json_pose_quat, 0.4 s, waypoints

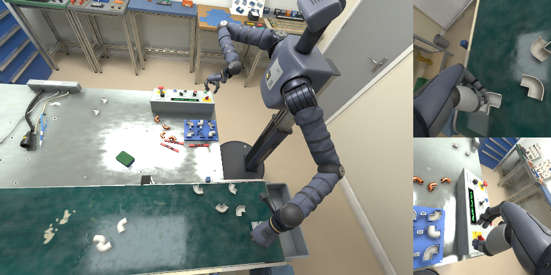R 400 -105 276, -1 1 -100, 91 -42 -1, 31, tips 15 24 125, 24 70 126, 7 70 125, -10 40 66, -21 40 59. L 192 669 197, -17 -14 -98, -72 -66 22, 0, tips 15 -40 124, 16 -54 125, 6 -44 72, -9 -40 64, -21 -39 58. Base. Camera 507 752 1011, -9 -56 -83, -99 -2 13
{"right": {"position": [0.400, -0.105, 0.276], "rotation": [0.008, -0.844, -0.536, -0.001], "gripper": 0.031, "thumb": [0.015, 0.024, 0.125], "index": [0.024, 0.070, 0.126], "middle": [0.007, 0.070, 0.125], "ring": [-0.010, 0.040, 0.066], "little": [-0.021, 0.040, 0.059]}, "left": {"position": [0.192, 0.669, 0.197], "rotation": [0.099, 0.909, -0.401, -0.047], "gripper": 0.000, "thumb": [0.015, -0.040, 0.124], "index": [0.016, -0.054, 0.125], "middle": [0.006, -0.044, 0.072], "ring": [-0.009, -0.040, 0.064], "little": [-0.021, -0.039, 0.058]}, "base": [0.000, 0.000, 0.000]}

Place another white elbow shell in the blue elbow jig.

{"right": {"index": [0.024, 0.070, 0.125], "little": [-0.022, 0.040, 0.059]}, "left": {"position": [0.276, 0.590, 0.221], "rotation": [0.087, 0.800, -0.591, -0.064], "thumb": [0.015, -0.046, 0.123], "index": [0.017, -0.049, 0.124], "middle": [0.006, -0.044, 0.069], "ring": [-0.010, -0.040, 0.061], "little": [-0.021, -0.040, 0.055]}}
